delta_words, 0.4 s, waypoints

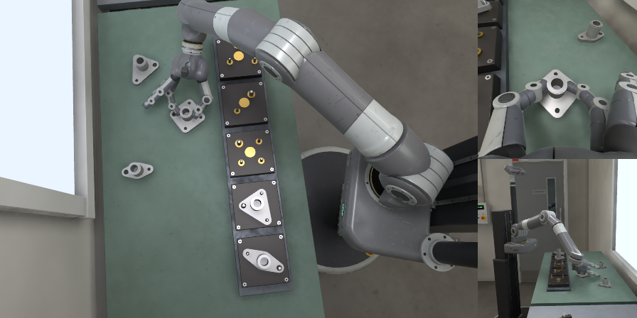R -156 1053 376, -15 61 -78, -98 0 19, 30, tips 0 -29 175, 30 115 165, 0 25 178, -30 119 162. Camera 1095, 1 98 21, 100 -1 0

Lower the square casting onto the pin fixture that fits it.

R right 1 up 17 close 15t500521492i500488507m500468487r500487509
